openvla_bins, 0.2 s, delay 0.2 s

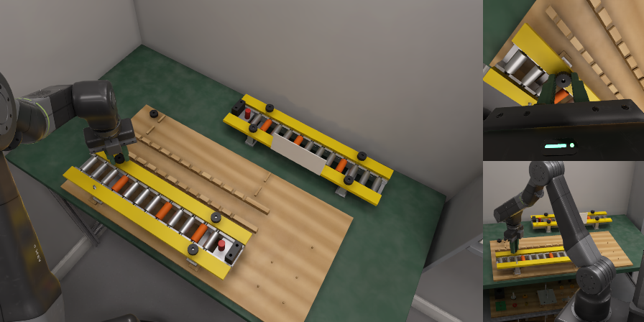R -322 -9 955, -6 55 83, 93 -26 24, 25. Base. Camera 905, 6 -54 -84

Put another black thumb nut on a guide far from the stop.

128 128 128 128 128 128 92 128 128 128
